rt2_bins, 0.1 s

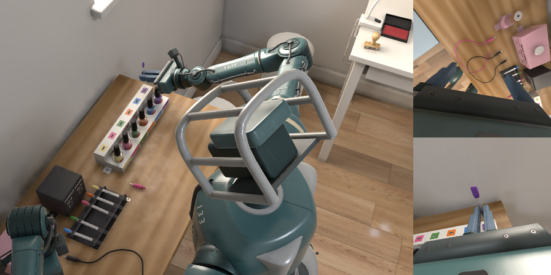R 521 -493 122, 94 -4 -34, -5 -100 0, 9. L 389 227 244, -1 -1 -100, 71 -70 0, 110. Base. Camera -20 518 1234, 19 -60 -78, -94 -35 5

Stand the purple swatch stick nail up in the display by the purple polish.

0 128 128 126 128 128 128 241 128 128 128 128 128 128 0 128 128 128
